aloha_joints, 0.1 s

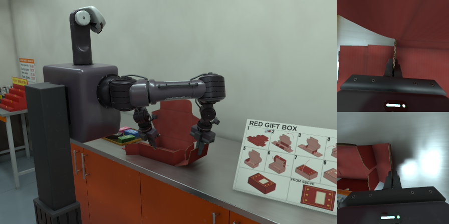R joints 94 44 -109 90 -64 13 134, 518 -188 75, -1 24 -97, 5 -97 -24, 2. L joints 89 35 -116 99 -52 -26 151, 534 143 18, 39 0 -92, 2 -100 1, 3. Torso joints 835. Base. Camera -595 -1089 620, 69 68 -24, 70 -72 -2
[1.546, 0.616, -2.023, 1.730, -0.909, -0.449, 2.632, 0.02, 1.637, 0.769, -1.911, 1.564, -1.112, 0.223, 2.336, 0.02, 0.835, 0.000, 0.000, 0.000]

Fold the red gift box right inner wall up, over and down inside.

[1.522, 0.606, -2.042, 1.712, -0.880, -0.461, 2.610, 0.00, 1.692, 0.664, -1.893, 1.573, -1.220, 0.188, 2.430, 0.00, 0.834, 0.000, 0.000, 0.000]
